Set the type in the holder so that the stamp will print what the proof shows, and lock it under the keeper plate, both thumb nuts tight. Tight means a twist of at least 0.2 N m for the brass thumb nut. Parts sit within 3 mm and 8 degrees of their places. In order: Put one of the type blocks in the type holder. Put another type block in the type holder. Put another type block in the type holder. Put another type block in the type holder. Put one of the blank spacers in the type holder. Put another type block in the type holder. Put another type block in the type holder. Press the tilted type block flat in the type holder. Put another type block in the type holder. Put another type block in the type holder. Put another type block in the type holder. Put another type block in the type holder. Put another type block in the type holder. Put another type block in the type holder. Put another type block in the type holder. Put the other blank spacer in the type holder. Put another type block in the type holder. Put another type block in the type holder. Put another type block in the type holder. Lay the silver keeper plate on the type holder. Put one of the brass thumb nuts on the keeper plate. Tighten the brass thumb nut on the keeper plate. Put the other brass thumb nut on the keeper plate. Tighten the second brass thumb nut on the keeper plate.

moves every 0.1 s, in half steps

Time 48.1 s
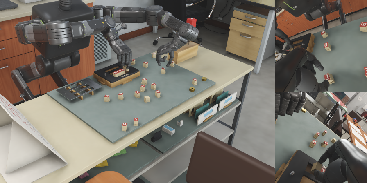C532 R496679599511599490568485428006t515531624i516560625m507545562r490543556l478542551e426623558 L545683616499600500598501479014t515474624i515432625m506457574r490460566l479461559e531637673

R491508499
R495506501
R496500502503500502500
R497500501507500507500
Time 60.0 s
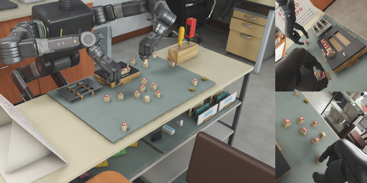C532 R481679554502600504595500470015t515526624i515568625m507544573r490540566l478539559e381635535 L518671607497600497570504571005t515468623i516439625m506456565r490459557l478459552e532627700

R473526437492480502500 L425496480493418503500e482452541
R482514464495488501500m500500501 L437496485493430503500e478440521
R490506478497492501500 L443498486493436503500e472430504
R494500487 L446496488495442501500e467422489
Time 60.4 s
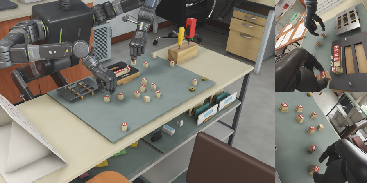C532 R477683544500600501598500480015t515526624i515568625m506544574r490540566l478539559e375638534 L505670603498600492526508596006t515468623i516439625m506455564r490458556l478459551e527615706

R496498495498498499500 L451496489497448501500e467428477
L452496490497450501500e476450467
L451500489497446501500e487472452
L446498486496440500500e494486433
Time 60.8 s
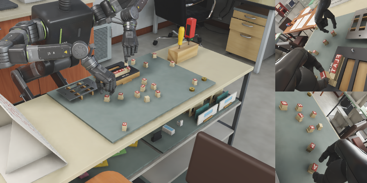C532 R477683543501600500598499481015t515526624i515568625m507544574r490540566l478539559e375638534 L495670600501600491490510599006t515468623i516439625m506455564r490458556l478459551e522604699

L442498483496436500500e493494407
L440496482494432499500e485496386
L439496481494432499500
L444502485497440498500
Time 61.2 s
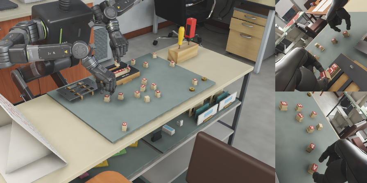C532 R477683543501600500598499481015t515526624i515568625m507544574r490540566l478539559e375638534 L484670596507599489448513584005t515468623i516439625m506455564r490458556l478459551e519602679

L460510489498454499500
L476524497498472499500
L490538501
L498534503
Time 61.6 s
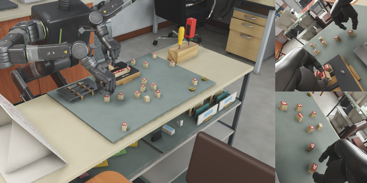C532 R477683543501600500598499481015t515526624i515568625m507544574r490540566l478539559e375638534 L478675595510599490430515570005t515468623i516439625m506455564r490458556l478459551e512599664

L501518503
hold
hold
hold
hold
